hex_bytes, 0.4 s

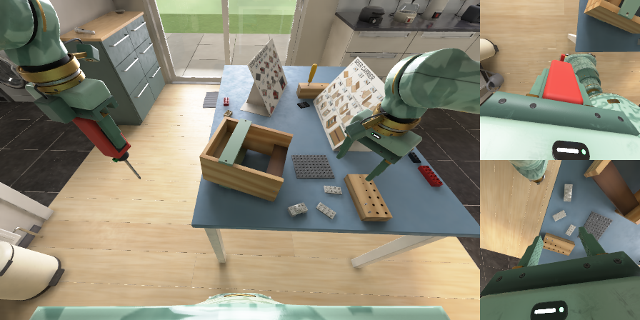R 281 343 273, 0 100 1, -55 -1 83, 70. L -273 258 273, 2 100 1, 96 -2 -26, 42. Base. Head 0 50. Camera 635, 0 77 64, 100 0 0

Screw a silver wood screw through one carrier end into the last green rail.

8008008008008008005CD800800800800800800B5E81B83679B800800
